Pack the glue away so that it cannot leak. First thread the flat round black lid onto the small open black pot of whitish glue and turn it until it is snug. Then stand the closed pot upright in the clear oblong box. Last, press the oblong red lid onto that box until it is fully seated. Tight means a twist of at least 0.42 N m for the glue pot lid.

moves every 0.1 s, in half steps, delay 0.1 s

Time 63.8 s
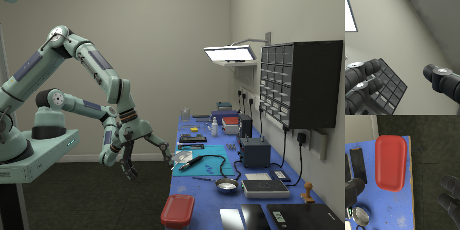C512 R476593466533594492408534519114t500431676i515567678m485568678e395484523 L445587610563423490431450448062t500543677i515459678m485459678e388593691

done
